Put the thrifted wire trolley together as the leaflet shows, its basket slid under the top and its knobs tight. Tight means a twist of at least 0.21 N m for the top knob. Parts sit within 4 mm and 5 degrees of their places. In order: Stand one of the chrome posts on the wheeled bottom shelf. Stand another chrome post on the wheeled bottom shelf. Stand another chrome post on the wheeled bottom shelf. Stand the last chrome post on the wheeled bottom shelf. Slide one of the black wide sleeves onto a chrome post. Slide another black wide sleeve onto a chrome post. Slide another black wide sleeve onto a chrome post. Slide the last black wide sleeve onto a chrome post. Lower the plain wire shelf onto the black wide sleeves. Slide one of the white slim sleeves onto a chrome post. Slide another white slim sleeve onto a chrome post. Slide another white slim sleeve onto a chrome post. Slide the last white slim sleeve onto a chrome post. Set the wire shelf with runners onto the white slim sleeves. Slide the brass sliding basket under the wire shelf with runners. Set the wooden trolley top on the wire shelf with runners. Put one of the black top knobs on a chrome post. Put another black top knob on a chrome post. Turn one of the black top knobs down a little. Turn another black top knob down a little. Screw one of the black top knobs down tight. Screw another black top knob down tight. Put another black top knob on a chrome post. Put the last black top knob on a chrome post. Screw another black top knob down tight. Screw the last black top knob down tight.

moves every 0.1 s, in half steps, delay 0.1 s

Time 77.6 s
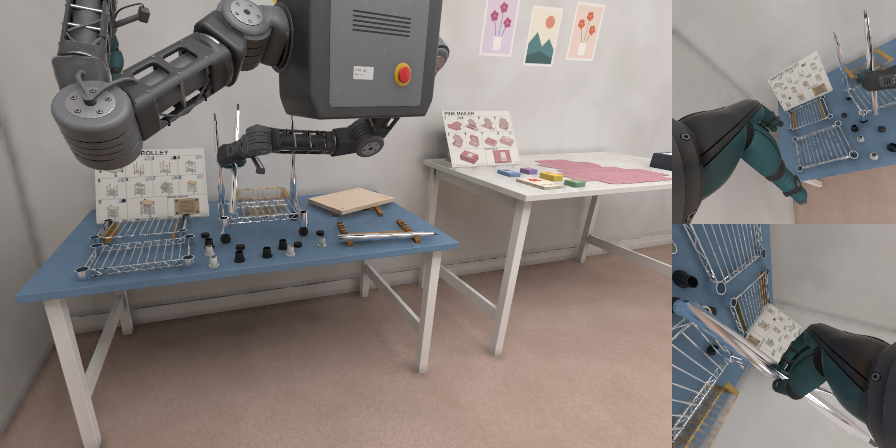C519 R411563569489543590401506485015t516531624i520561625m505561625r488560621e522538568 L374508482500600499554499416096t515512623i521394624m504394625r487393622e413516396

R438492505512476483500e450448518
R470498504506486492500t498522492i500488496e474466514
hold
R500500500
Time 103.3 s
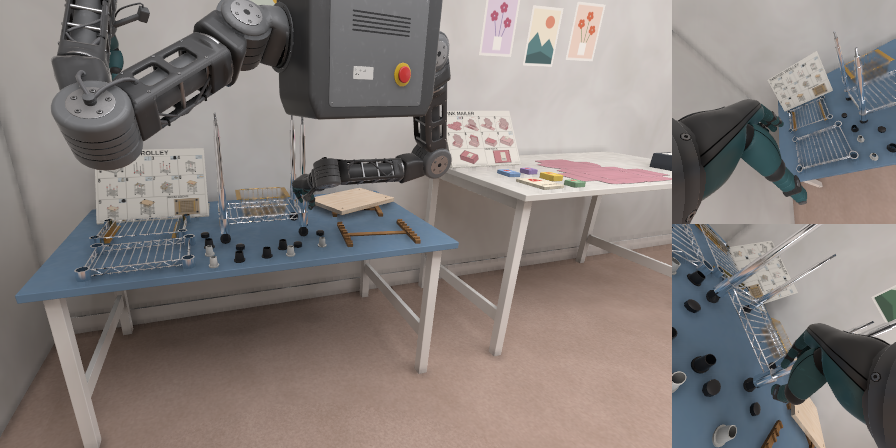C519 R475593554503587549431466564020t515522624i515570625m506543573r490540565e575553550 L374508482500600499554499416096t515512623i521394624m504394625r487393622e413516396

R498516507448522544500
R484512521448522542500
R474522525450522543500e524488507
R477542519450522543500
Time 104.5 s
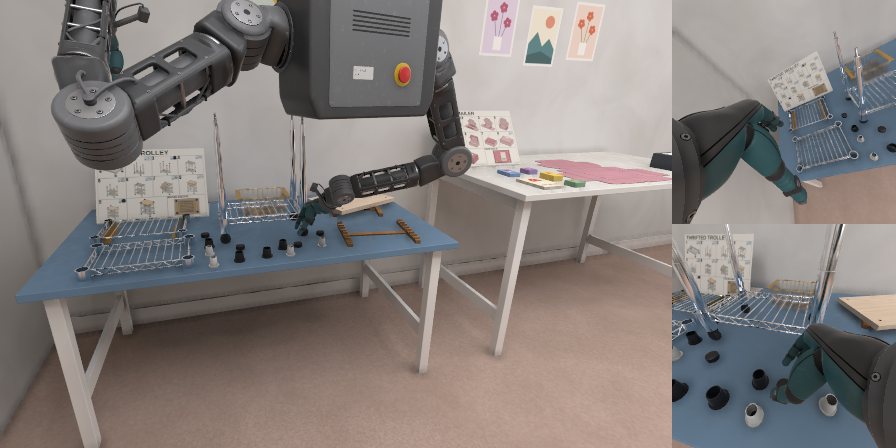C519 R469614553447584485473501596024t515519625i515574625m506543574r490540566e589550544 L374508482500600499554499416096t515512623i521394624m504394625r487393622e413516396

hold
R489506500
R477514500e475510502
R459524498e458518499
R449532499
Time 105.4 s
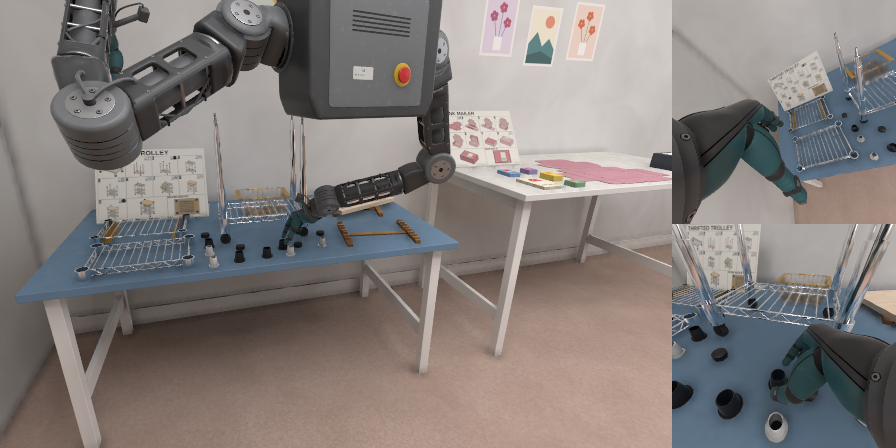C519 R457623552448584485473501596024t515519625i515574625m506543574r490540566e577555542 L374508482500600499554499416096t515512623i521394624m504394625r487393622e413516396

R497526500
R497518500
hold
hold
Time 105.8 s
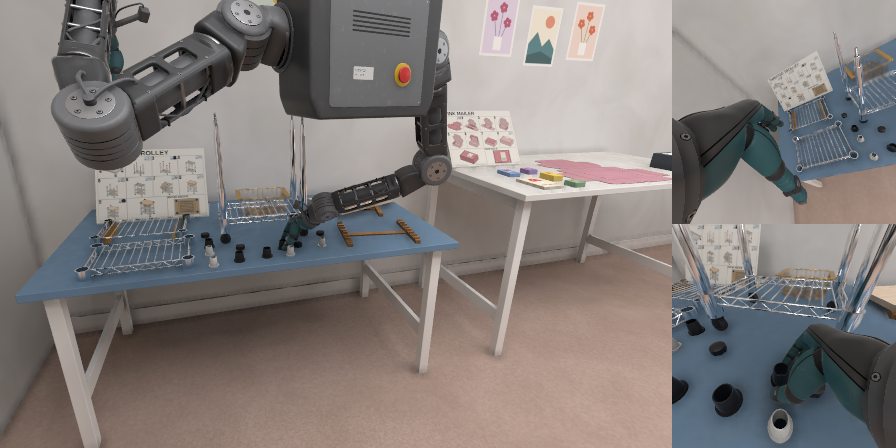C519 R456628552448584485473500596024t515519625i515574625m506543574r490540566e574556540 L374508482500600499554499416096t515512623i521394624m504394625r487393622e413516396

hold
hold
Rt500507499i500496500
hold
hold
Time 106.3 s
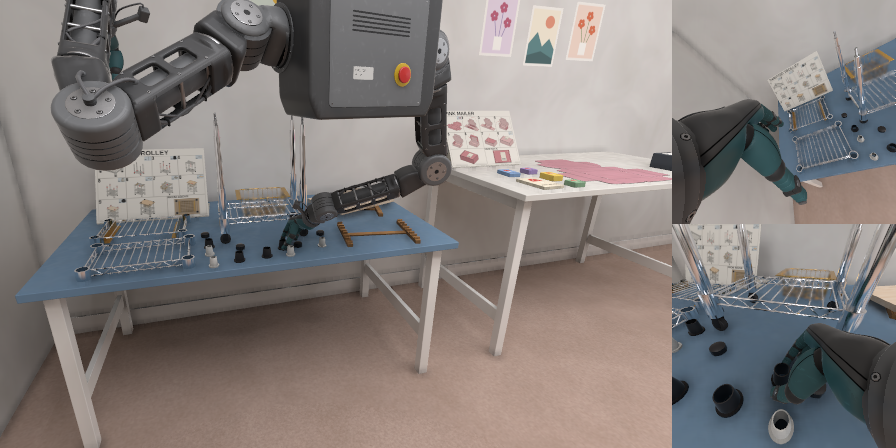C519 R455628552448584485473500596020t515523624i515572625m506543574r490540566e573556540 L374508482500600499554499416096t515512623i521394624m504394625r487393622e413516396

Rt500504500i500496500
hold
Rt500498500i500496500
Rt500499500i500501500
Rt500504499i500497499m500500499r500500499
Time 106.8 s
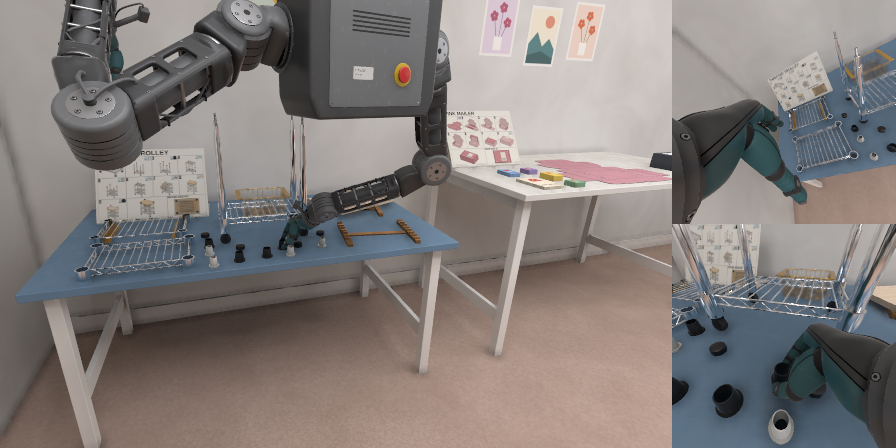C519 R455628552448584485473500596015t515526624i515568625m506543574r490540566e573556540 L374508482500600499554499416096t515512623i521394624m504394625r487393622e413516396

Rt500507499i500495499m500500497r500500497
hold
Rt500503500i500496500m500500497r500500497
Rt500504499i501496499m500500497r500500497
Rt500505499i501495499m500500497
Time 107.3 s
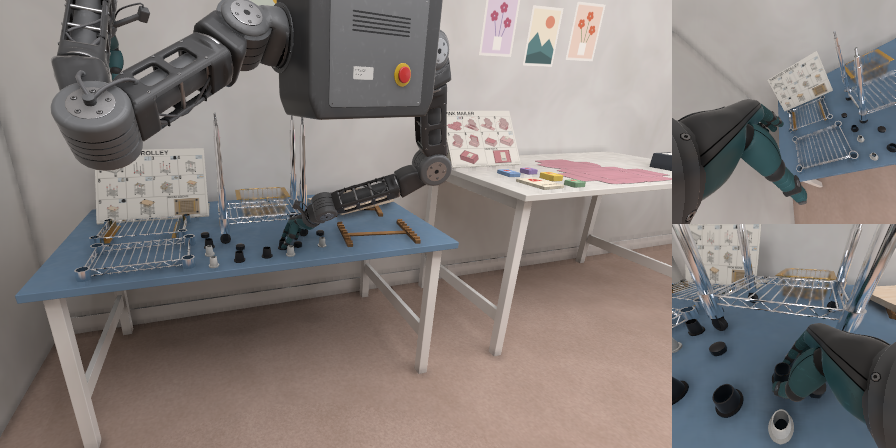C519 R455628552448584485473500596013t515528624i515568625m506543571r490540563e573556540 L374508482500600499554499416096t515512623i521394624m504394625r487393622e413516396

Rt501506499m500500497r500501498
Ri500494499r500501498
R500498500m500501498
R500496500t500506499i501494499r500501498
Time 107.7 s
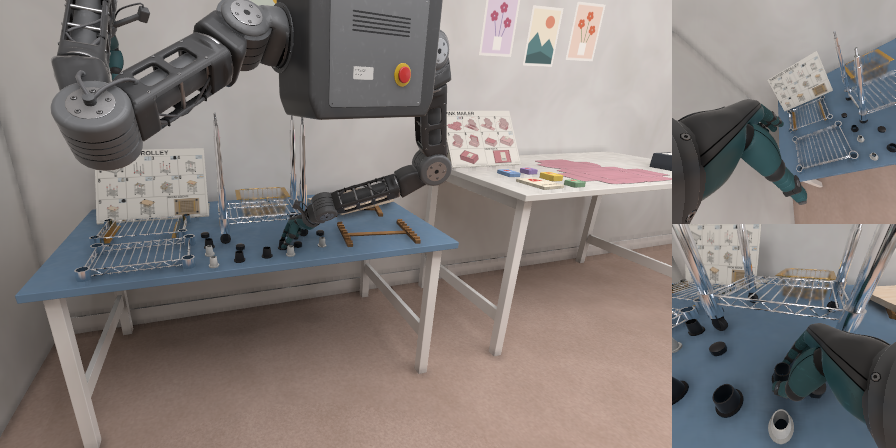C519 R455628552448584485473500596012t515528624i515567625m506543567r490541560e574556540 L374508482500600499554499416096t515512623i521394624m504394625r487393622e413516396

R500492500
R500478500i501493499m500500499
R500462500t500507498r500500499e511494514
R513448502m500500499e525488520
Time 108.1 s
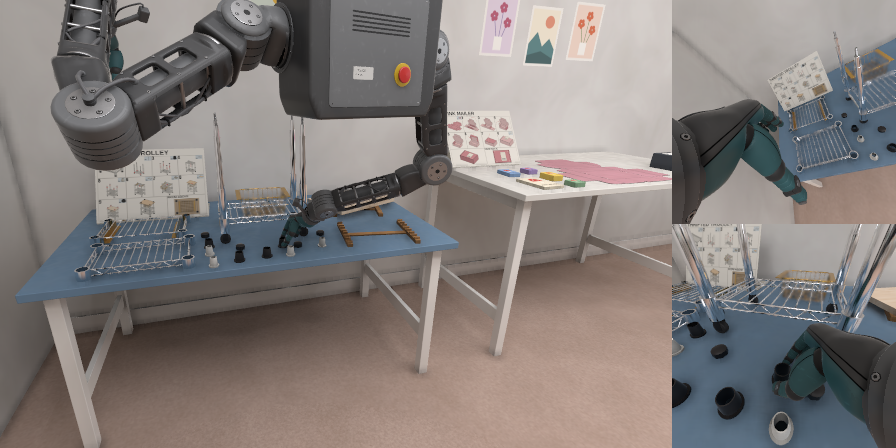C519 R455624552447584485473500596013t515528624i515567625m506544566r490542558e574556541 L374508482500600499554499416096t515512623i521394624m504394625r487393622e413516396

R532442508t501508498i501492498m500500499
R561444514500498500500r500501499
R592452520t501508498i501491498m500500499
R613458524500498500500t500509498m500501498e607440536
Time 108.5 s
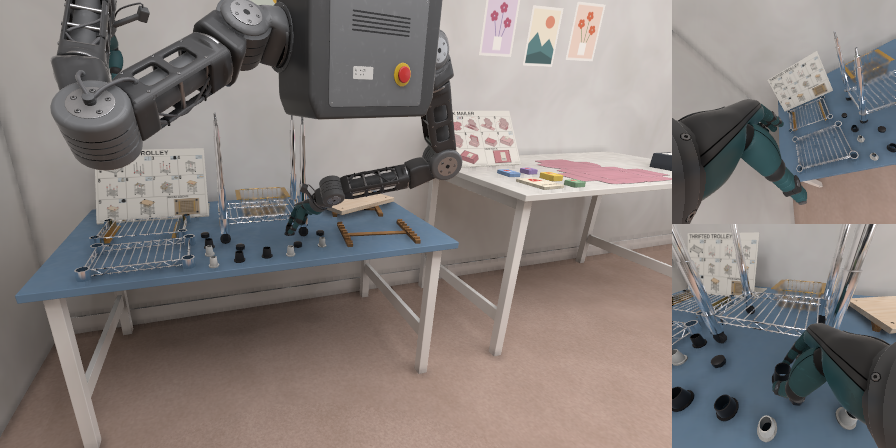C519 R464614554448584484472500596012t515529624i515567625m506544565r490543557e582552545 L374508482500600499554499416096t515512623i521394624m504394625r487393622e413516396

R618458530500498500500t500510497i501490497r500500499
R603452543500496500500t501511497i502489497
R575442558
R543430576
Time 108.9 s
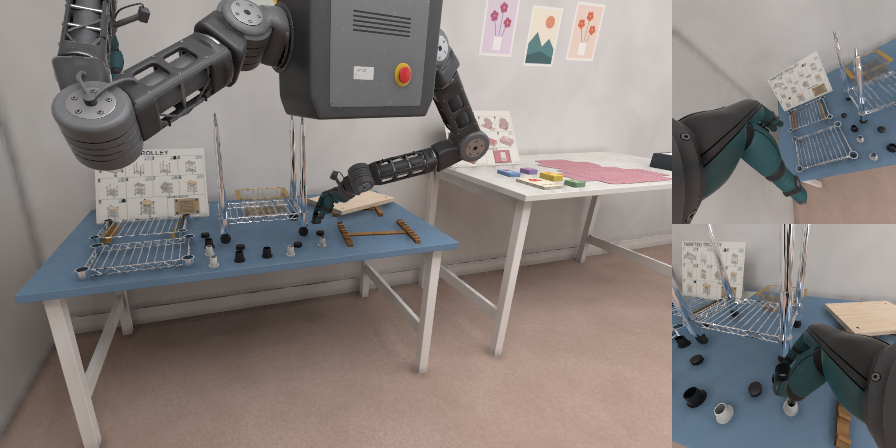C519 R486605561448584484470500596012t515529624i515566625m506545563r490543556e603539552 L374509482500600499554499416096t515512623i521394624m504394625r487393622e413516396

R514420592e523434567
R497414603e507438571
R491410606
R493410605
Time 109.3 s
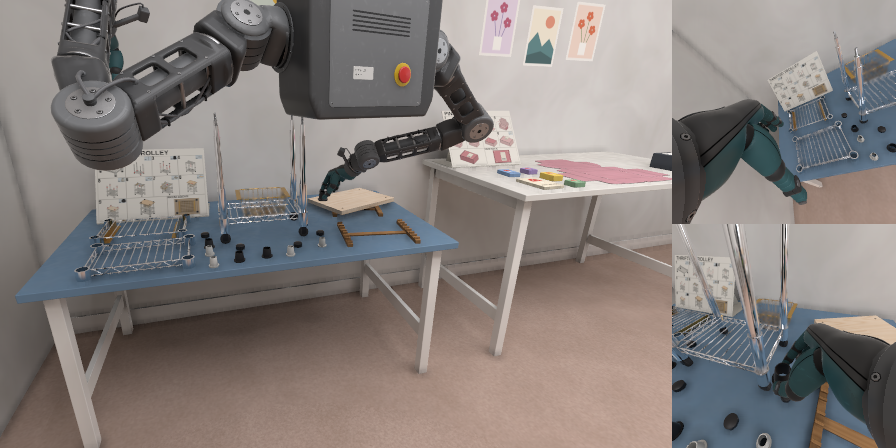C519 R489589579448584484470500595012t515529624i516566625m506545563r490543556e609525564 L374508482500600499554499416096t515512623i521394624m504394625r487393622e413516396

R494410603
R494410606
R493410605
R493410605
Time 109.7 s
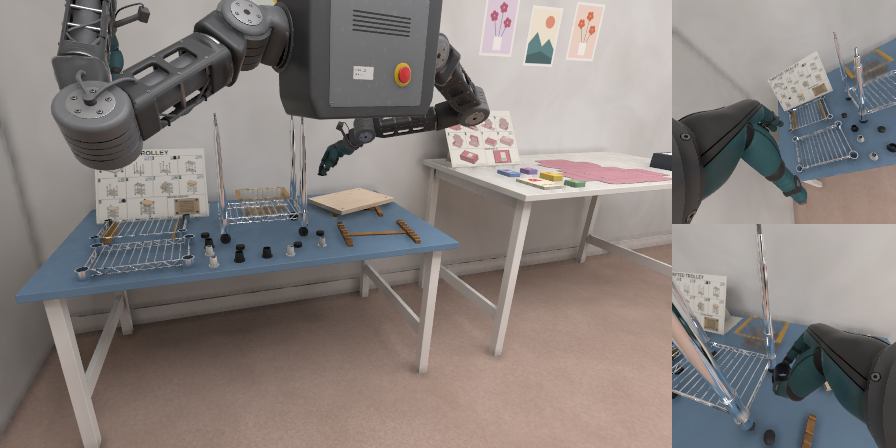C519 R487571600448584484470500595012t515529624i516566625m506545563r490543556e610514574 L374508482500600499554499416096t515512623i521394624m504394625r487393622e413516396

R493410602
R487406593
R479400576e475476532
R467392552e467484535
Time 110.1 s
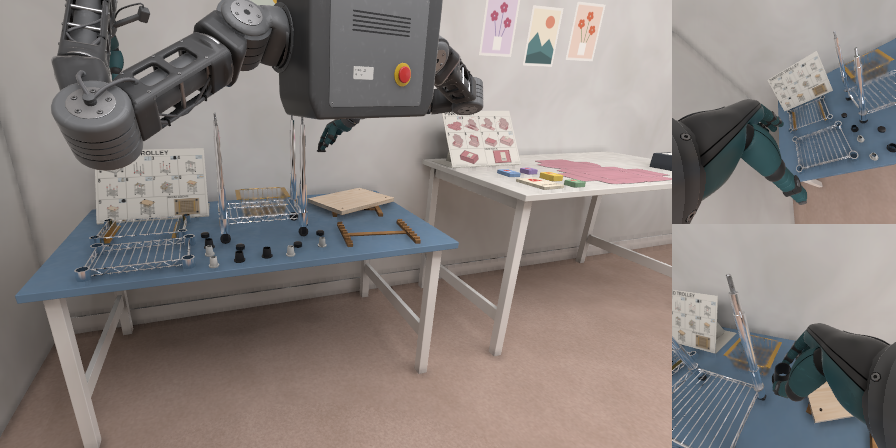C519 R485552620448584484470500595012t515529624i516566625m506545563r490543556e608506581 L374508482500600499554499416096t515512623i521394624m504394625r487393622e413516396

R456382529
R449380513500498500500
R449382508
R456402506500498500500
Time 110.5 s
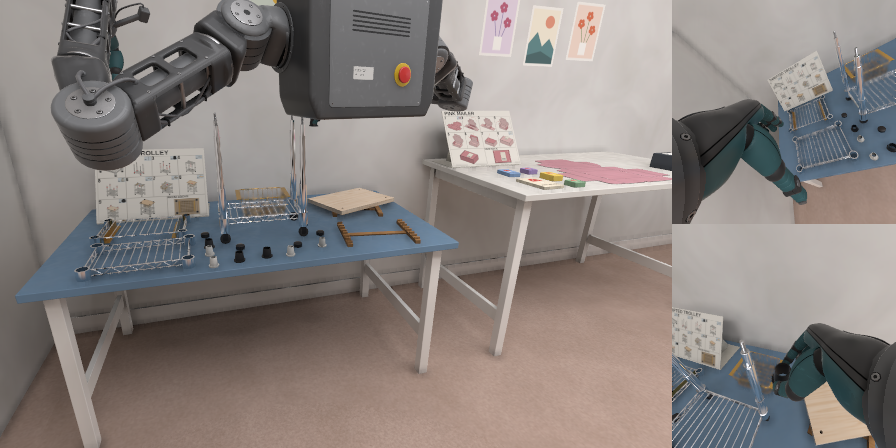C519 R477529625448584483469500595012t515529624i516566625m506545563r490543556e600504588 L374508482500600499554499416096t515512623i521394624m504394625r487393622e413516396

R467428504
R482458501
Rt503511497i501489497
R500496500
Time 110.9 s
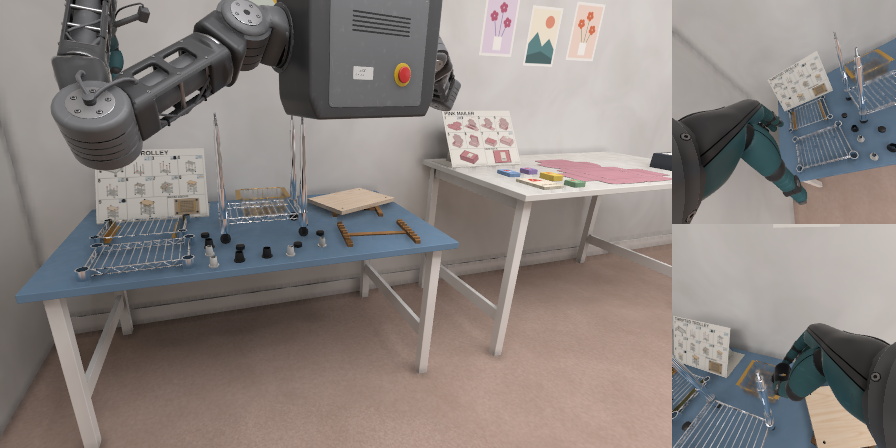C519 R471516626448584483468500595012t515529624i516566625m506545563r490543556e590504593 L374508482500600499554499416096t515512623i521394624m504394625r487393622e413516396

hold
hold
Rt500511497
hold
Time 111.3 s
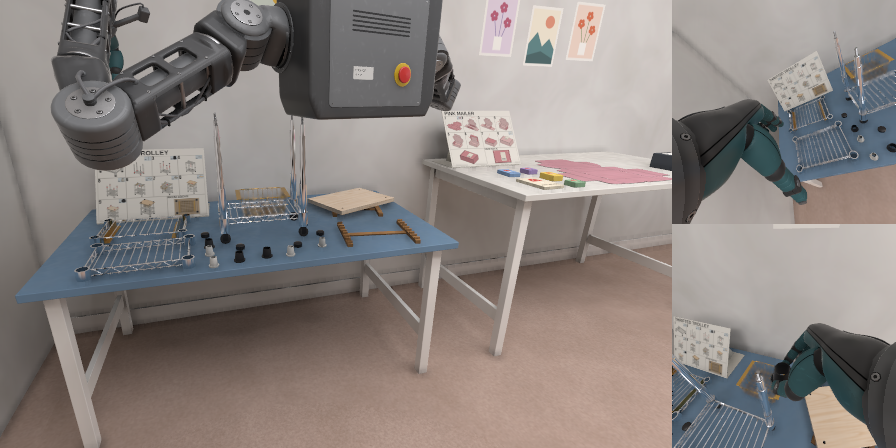C519 R471515626448584483468500595012t517529624i515566625m506545563r490543556e590504593 L374508482500600499554499416096t515512623i521394624m504394625r487393622e413516396

hold
R484502498
R468504495
R448508492
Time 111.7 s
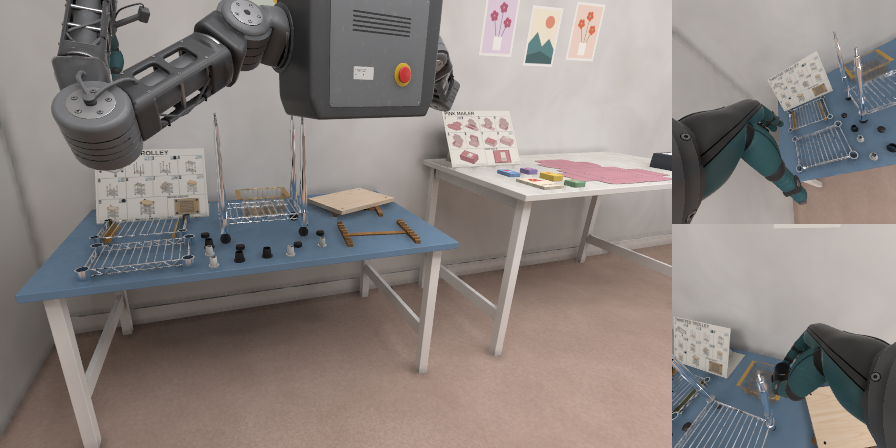C519 R469516626448584483468500595012t517529624i515566625m506545563r490543556e589504594 L374509482500600499554499416096t515512623i521394624m504394625r487393622e413516396

R438510491497500500500e443514516
R444508491
R456506492500500500500
R477504497t499511497
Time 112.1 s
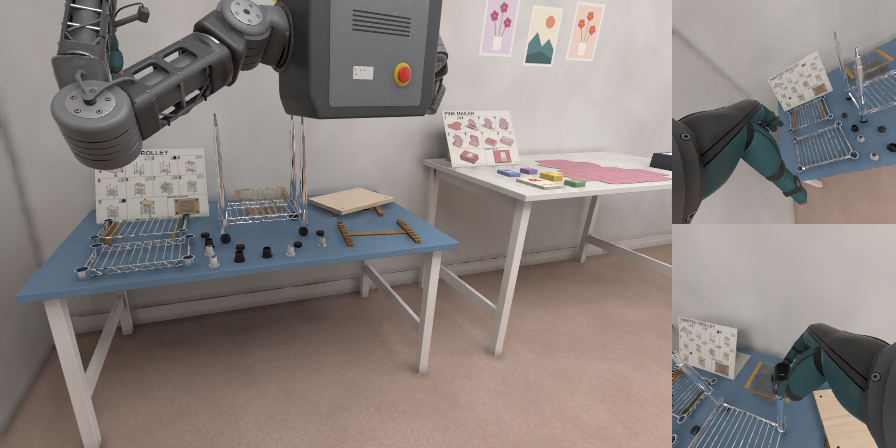C519 R458517624448584482468501595012t517529624i515566625m506545563r490543556e579507597 L374508482500600499554499416096t515512623i521394624m504394625r487393622e413516396

hold
hold
hold
R500502500
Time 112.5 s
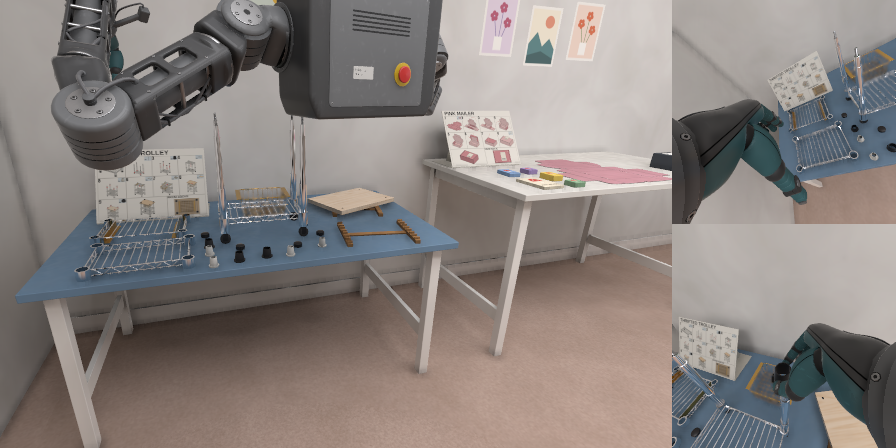C519 R456518624448584482468501595012t515529624i515567625m506545563r490543556e576508597 L374508482500600499554499416096t515512623i521394624m504394625r487393622e413516396

R500506500
R500512500
R500514500496500499500
R499514501492500497500
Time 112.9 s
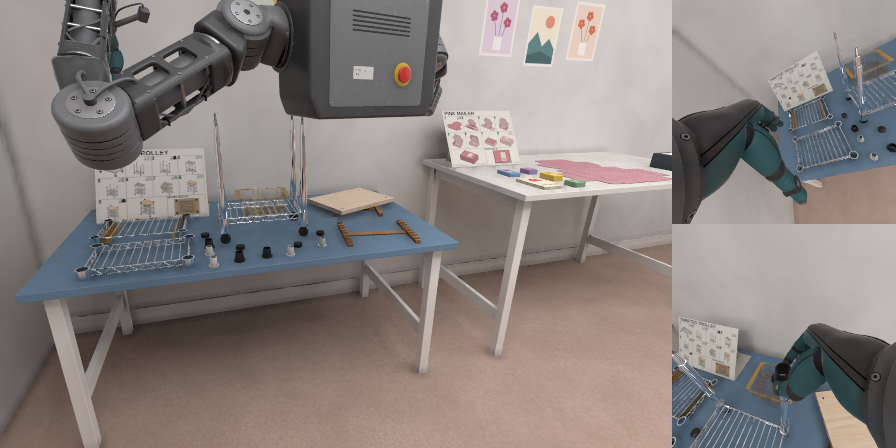C519 R456519624448584482468501595012t515529624i515567625m506545563r490543556e576508597 L374508482500600499554499416096t515512623i521394624m504394625r487393622e413516396

R499512504489500497500
R499510504492500497500
R499510504492500497500
R499512504492500497500
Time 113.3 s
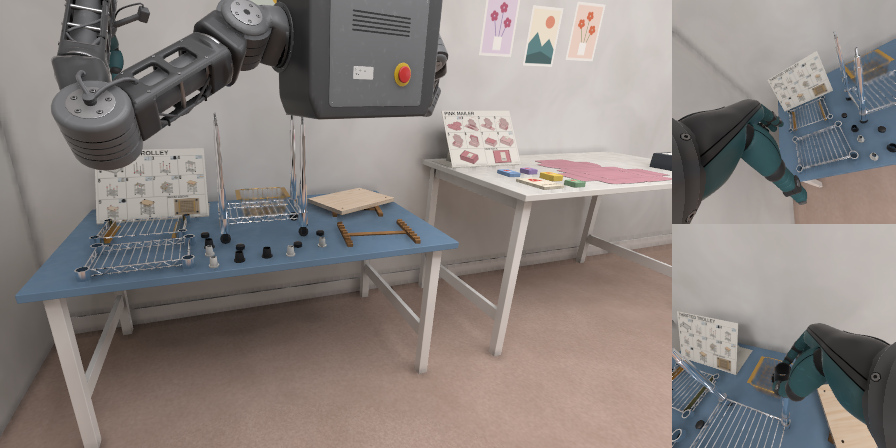C519 R456522624450584477468507595012t515529624i515567625m506545563r490543556e575509597 L374508482500600499554499416096t515512623i521394624m504394625r487393622e413516396

R497512506490500498500
R498512507490500496500
R498512507490500496500
R500512506490500496500
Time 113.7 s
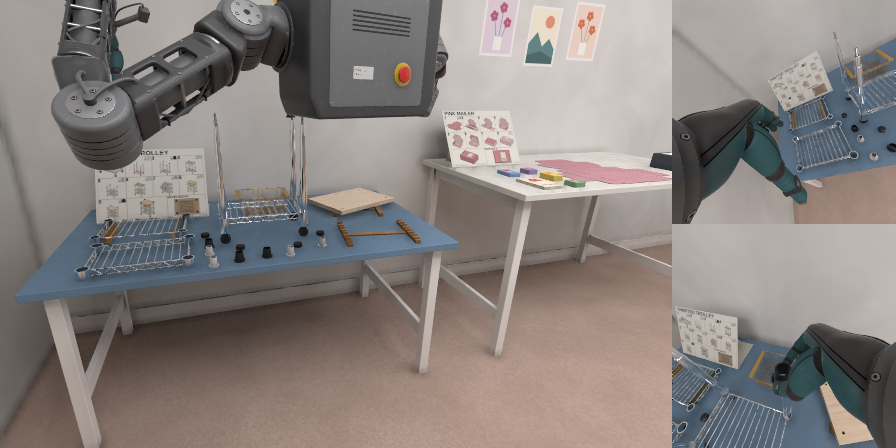C519 R456524625452583471468515594012t515529624i515567625m506545563r490543556e573509597 L374508482500600499554499416096t515512623i521394624m504394625r487393622e413516396

R500512503492500497500
R499512501
R499512501
R500512500501500501500
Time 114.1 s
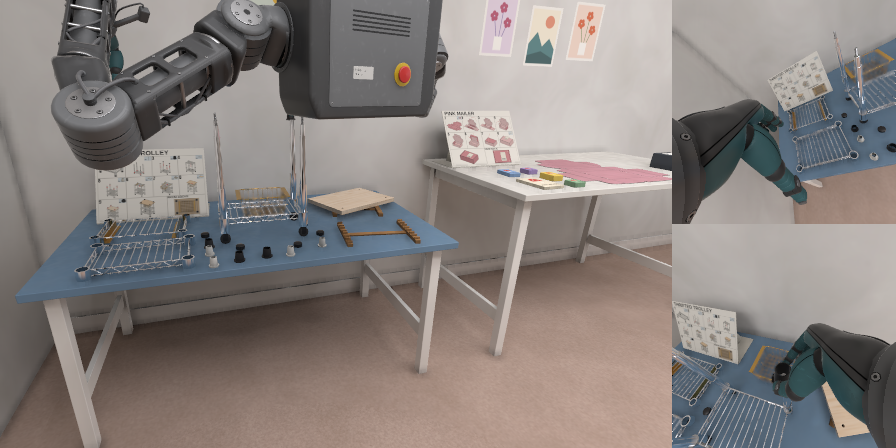C519 R456526626454582467469519593012t515529624i515567625m506545563r490543556e572509597 L374508482500600499554499416096t515512623i521394624m504394625r487393622e413516396

R501512499504500501500
R500512497508500503500
R500512497508500503500
R500512500508500503500
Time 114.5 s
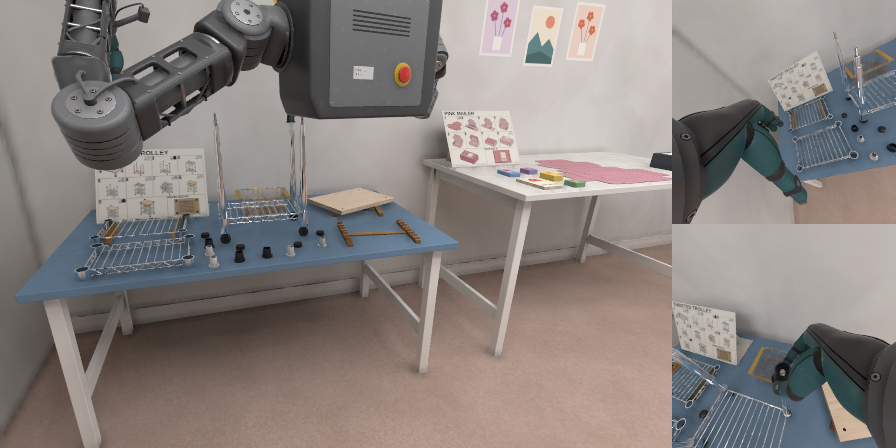C519 R456529625452583470468516594012t515529624i515567625m506545563r490543556e573511597 L374508482500600499554499416096t515512623i521394624m504394625r487393622e413516396

R500512500506500503500
R500514500504500501500
R500512500
R501512501
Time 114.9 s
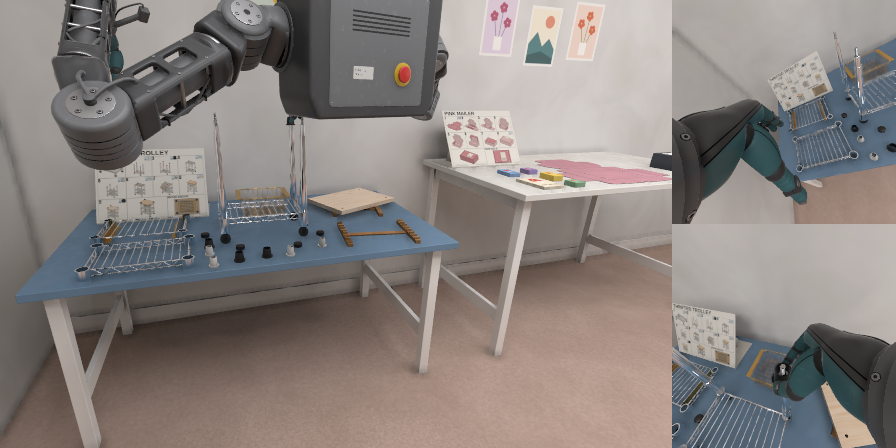C519 R456532625451583473468512594012t515529624i515566625m506545563r490543556e575512596 L374508482500600499554499416096t515512623i521394624m504394625r487393622e413516396

R500512503
R500514503
R500512500
R500510500
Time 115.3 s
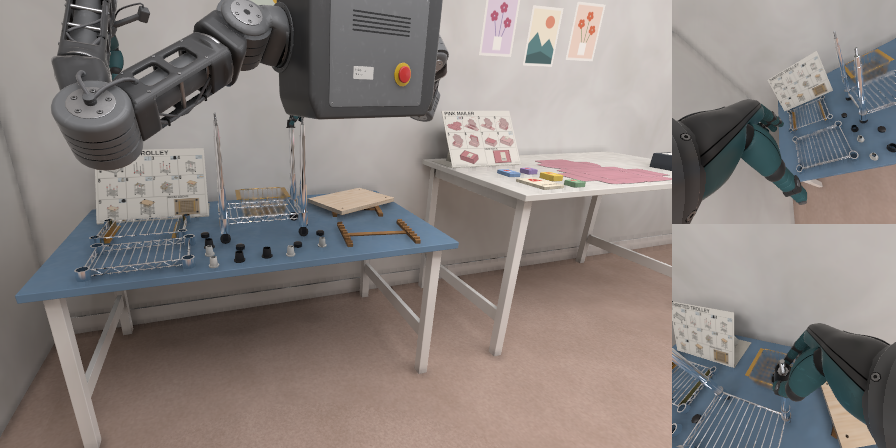C519 R456534626451583473468512594012t515529624i515566625m506545563r490543556e575513595 L374508482500600499554499416096t515512623i521394624m504394625r487393622e413516396

R500508500497500500500t501511498
R499508501496500499500
R499508501496500499500
R499506501496500499500
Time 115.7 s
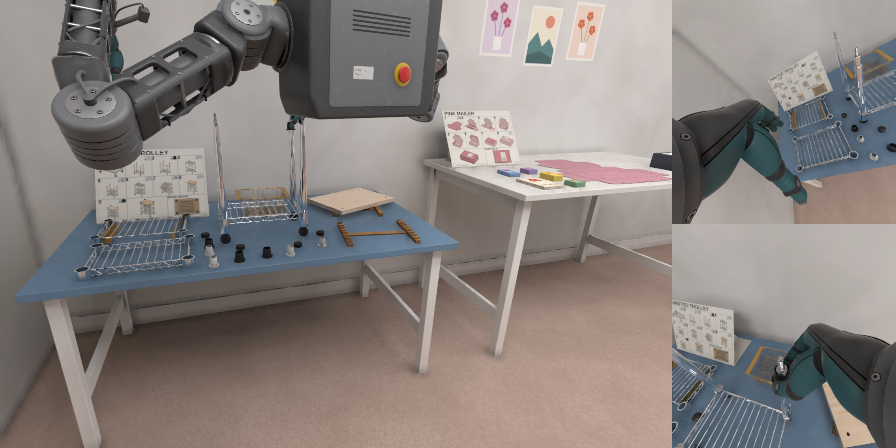C519 R456536626452583472468514594012t515529624i515566625m506545563r490543556e575513595 L374508482500600499554499416096t515512623i521394624m504394625r487393622e413516396

R501506499500500500500
R503504492511500503500
R504506487517500506500
R504506487517500506500
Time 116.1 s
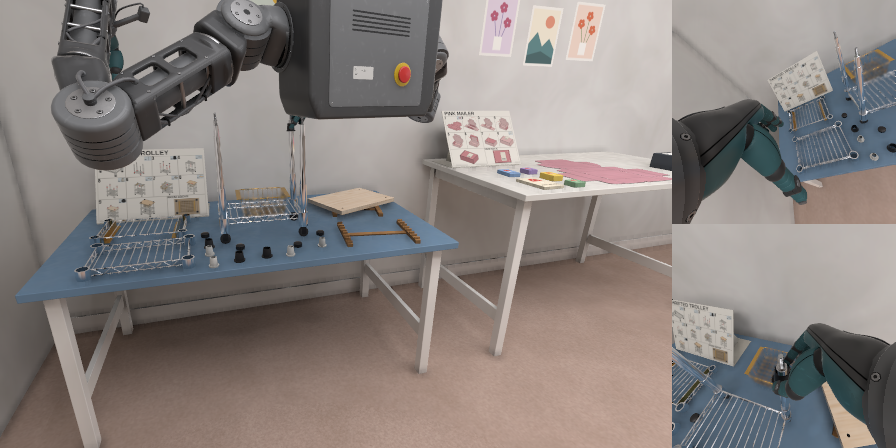C519 R456537625451583475468510594012t515529625i515566625m506545563r490543556e575514595 L374508482500600499554499416096t515512623i521394624m504394625r487393622e413516396

R503506489515500504500
hold
R501502496504500501500
hold
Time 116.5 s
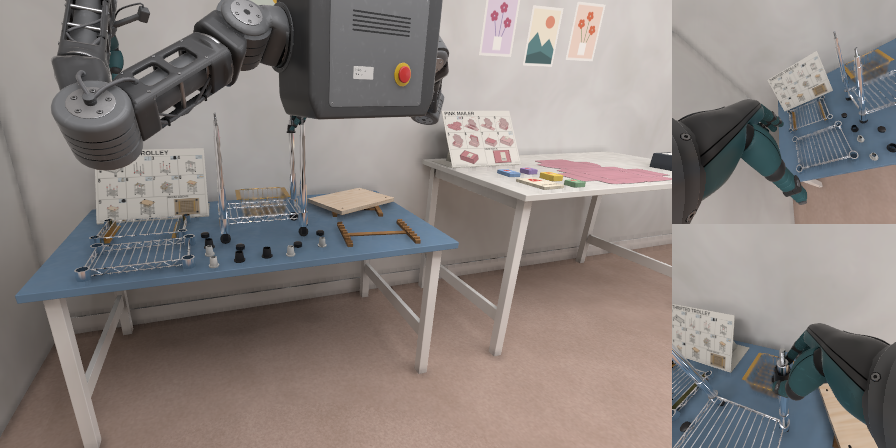C519 R456538623449584482468501595012t515529625i515566625m506545563r490543556e578515593 L374508482500600499554499416096t515512623i521394624m504394625r487393622e413516396

hold
R500502500
R500518500e503500500
R500540500e504506496
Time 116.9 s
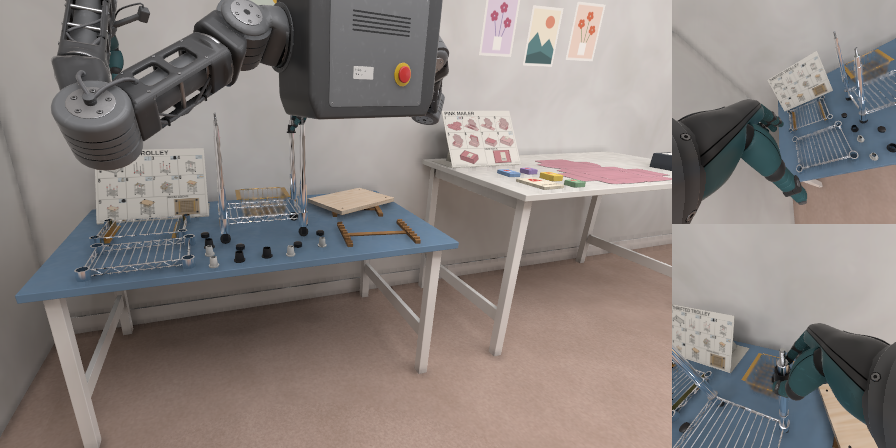C519 R457538624448584482468501595012t515529625i515566625m506545563r490543556e579515593 L374508482500600499554499416096t515512623i521394624m504394625r487393622e413516396

R500564500
R500582500t502511497
R499592499
R500592500
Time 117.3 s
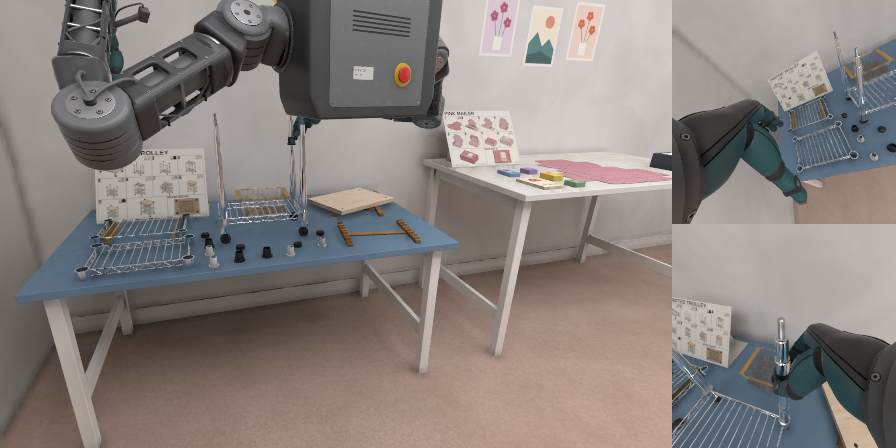C519 R456551624448584482468501595012t516529625i515566625m506545563r490543556e579518591 L374508482500600499554499416096t515512623i521394624m504394625r487393622e413516396

R501592499
R501592499
R500582500e495522486
R500568500
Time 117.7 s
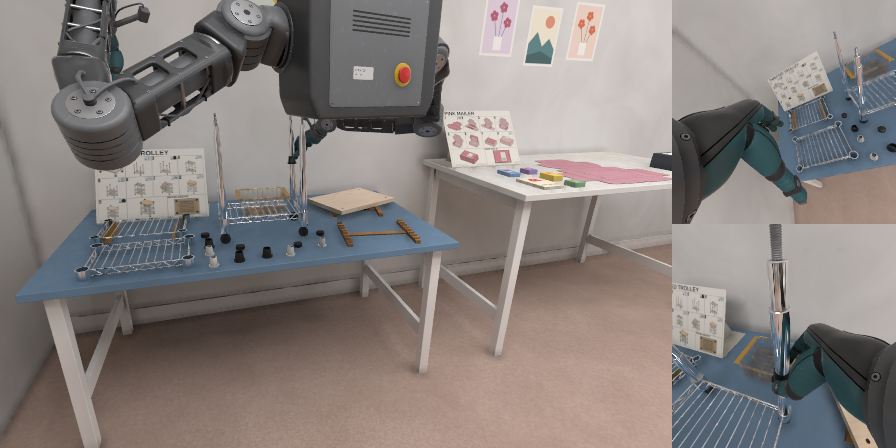C519 R457570623448584482468501595012t516529624i515566625m506545563r490543556e579525587 L374508482500600499554499416096t515512623i521394624m504394625r487393622e413516396

R500544500
R500526497
R499508499
hold
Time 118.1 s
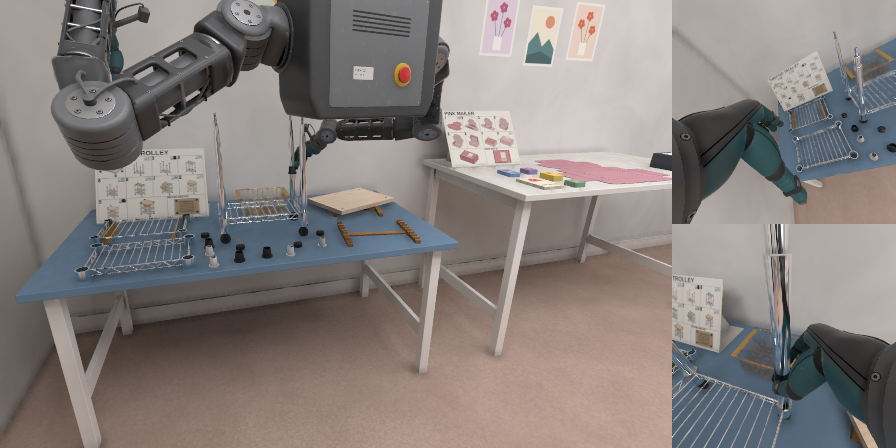C519 R457578623448584482468501595012t516529624i515566625m506545563r490543556e578528585 L374508482500600499554499416096t515512623i521394624m504394625r487393622e413516396

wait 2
Rt501506499i501494499
Rt500499500i500499500
Rt500498500i500502500
Rt500496500i500504500
Rt500491500i500508500m500499503r500499502
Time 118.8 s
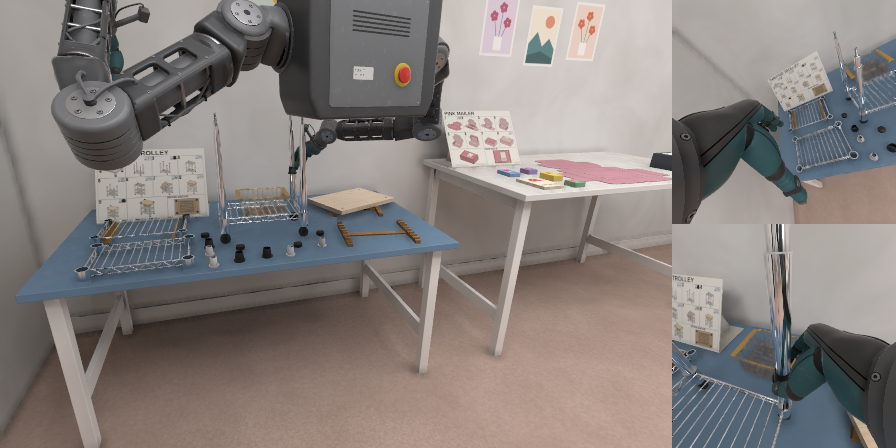C519 R456578623448584482468501595015t516527625i515568625m506545563r490543556e578528585 L374508482500600499554499416096t515512623i521394624m504394625r487393622e413516396

Rt500492500m500499506r500499505
Rt500495500i500503500r500499505
Rm500500506r500499506
Rm500500505r500499505
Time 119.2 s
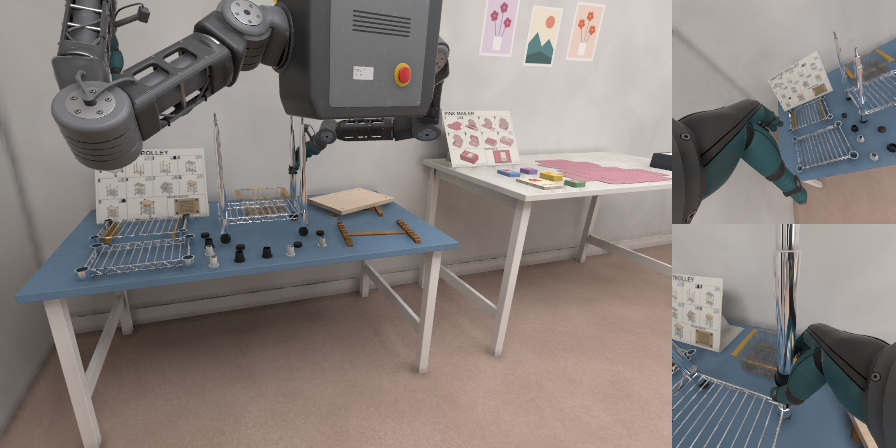C519 R456578623448584482468501595025t516519625i515575625m506544568r490542561e578528585 L374508482500600499554499416096t515512623i521394624m504394625r487393622e413516396

Rm500499505r500499504
R506496503
R514492506
R531486509r500500501
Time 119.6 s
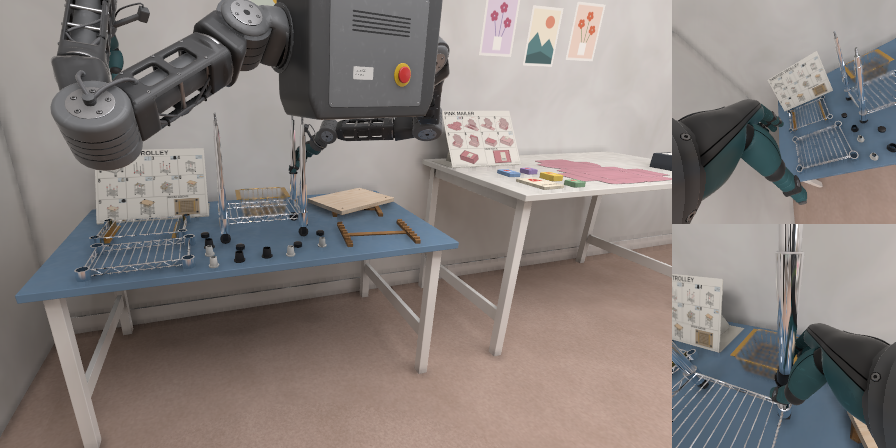C519 R457577624448584482468501595025t516519625i515574625m506543574r490540565e578528585 L374508482500600499554499416096t515512623i521394624m504394625r487393622e413516396

R548482509
R565486498
R577498476499502501500
R589514448500504503500
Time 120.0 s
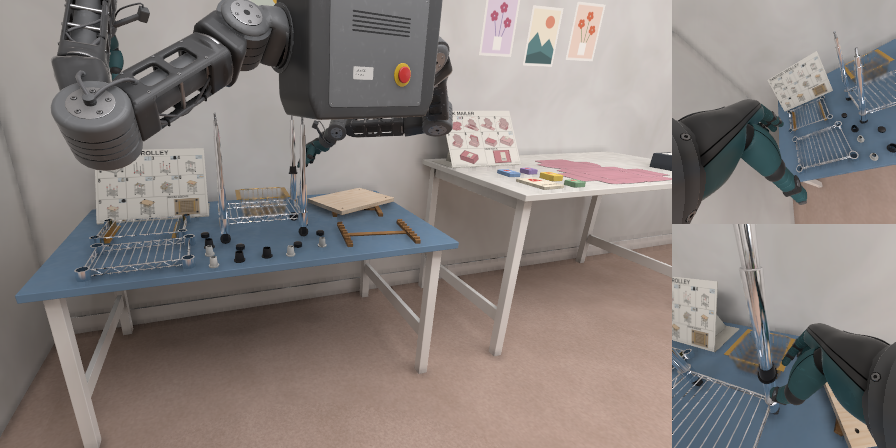C519 R467575624448584482469501595025t516519625i515574625m506543574r490540566e586524585 L374508482500600499554499416096t515512623i521394624m504394625r487393622e413516396

R593528424500504503500
R596534410500504503500e591466453
R596536407500506503500e584460452
R596536407499506504500
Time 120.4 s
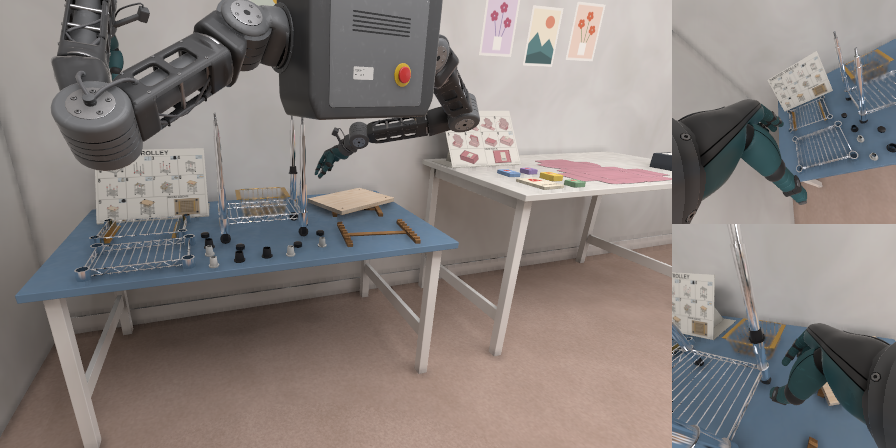C519 R486580609446583484472500596025t516519625i515574625m506543574r490540566e604519576 L374508482500600499554499416096t515512623i521394624m504394625r487393622e413516396

R595538405499506504500
R576538406
R545536406499504501500
R499534407499504501500
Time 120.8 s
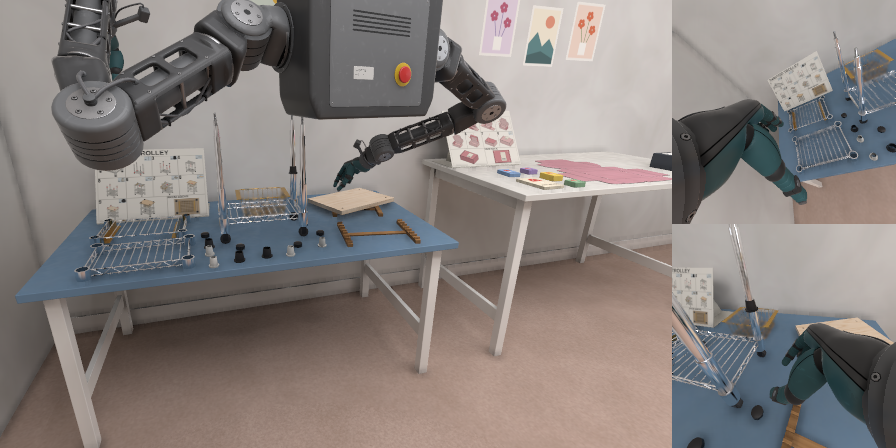C519 R503587591444581486476500597025t516519625i515574625m506543574r490540566e618510567 L374509482500600499554499416096t515512623i521394624m504394625r487393622e413516396

R452536404500504503500e478584452
R421536404e454610447
R407534404499502501500e437616441
R405532405499502501500e429610435
